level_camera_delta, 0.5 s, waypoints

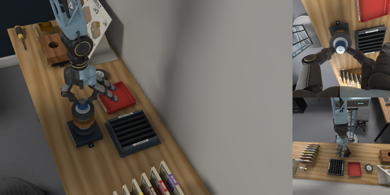R -160 924 818, 1 100 1, 98 -1 20, 36, tips 0 -31 176, 30 123 159, 0 28 178, -30 125 157. Camera 1944, 7 74 67, 100 -9 0

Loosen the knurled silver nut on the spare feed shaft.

R501500499501624501500t500500500i500503497m500500500r500500500
